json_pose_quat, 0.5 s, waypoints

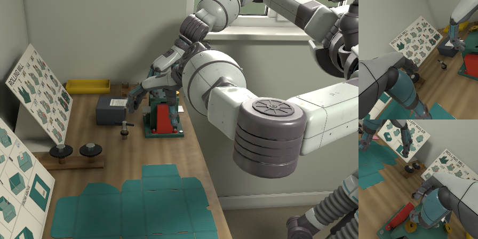R 679 -144 178, 3 3 -100, 83 55 4, 35, tips 28 35 152, 34 90 154, 9 90 154. L 679 82 200, 13 -4 -99, -96 25 -13, 119, tips 21 13 152, 34 -129 154, 9 -130 155. Base. Camera 504 1159 758, 8 -88 -47, -99 -11 5
{"right": {"position": [0.679, -0.144, 0.178], "rotation": [0.005, 0.473, 0.881, 0.018], "gripper": 0.035, "thumb": [0.028, 0.035, 0.152], "index": [0.034, 0.090, 0.154], "middle": [0.009, 0.090, 0.154]}, "left": {"position": [0.679, 0.082, 0.200], "rotation": [0.040, -0.608, 0.791, -0.054], "gripper": 0.119, "thumb": [0.021, 0.013, 0.152], "index": [0.034, -0.129, 0.154], "middle": [0.009, -0.130, 0.155]}, "base": [0.000, 0.000, 0.000]}

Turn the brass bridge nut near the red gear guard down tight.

{"right": {"position": [0.663, -0.160, 0.176], "rotation": [0.006, 0.471, 0.882, 0.018], "gripper": 0.049, "thumb": [0.017, 0.021, 0.154]}, "left": {"position": [0.679, 0.081, 0.200], "thumb": [0.021, 0.012, 0.153], "index": [0.033, -0.130, 0.154]}, "base": [0.000, 0.000, -0.001]}
